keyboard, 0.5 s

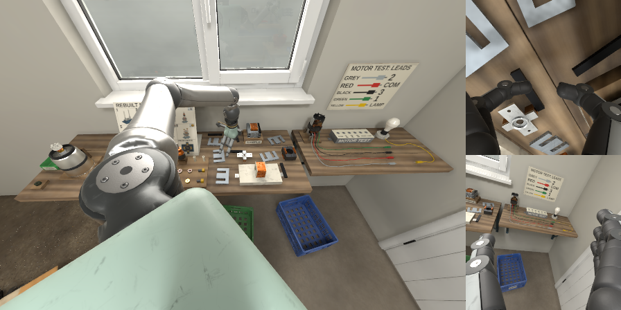R 580 208 -124, 16 13 98, 92 -38 -10, 126, tips 0 -75 145, 23 74 147, 0 74 147, -23 74 147. L -1 629 676, 3 99 16, 50 -15 85, 29, tips 0 25 129, 23 -103 129, 0 -21 131, -23 -103 129. Base. Head 50 47. Camera 675, 0 74 67, 100 0 0

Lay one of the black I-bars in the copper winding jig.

L> d3 f13 s28 k7 q23 l1 x2 thumb 0 -1 0 index 0 -1 0 middle 0 0 -1 ring 0 -1 0
